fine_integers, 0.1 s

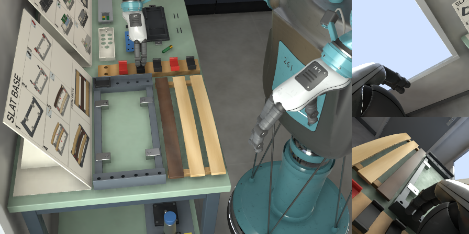R 443 -377 68, 0 0 -100, 34 94 -1, 54, tips 15 12 124, 21 81 125, 4 81 125. L 468 289 397, 0 0 -100, -100 0 0, 96, tips 15 12 123, 21 -106 124, 4 -106 125. Base. Camera 876 658 961, -33 -61 -72, -89 46 2
44269,-37720,6777,-5488,-30904,77,5413,1491,1190,12423,2149,8088,12523,391,8119,12494,46837,28937,39700,22203,-22218,30,9600,1517,1199,12309,2119,-10566,12424,411,-10620,12530,0,0,0

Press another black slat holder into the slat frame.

44275,-37710,4722,-5506,-30902,84,5407,1510,1137,12424,2151,8067,12521,391,8106,12495,46846,28931,39691,22202,-22217,29,9600,1517,1199,12309,2119,-10566,12424,411,-10620,12530,-10,-11,-1
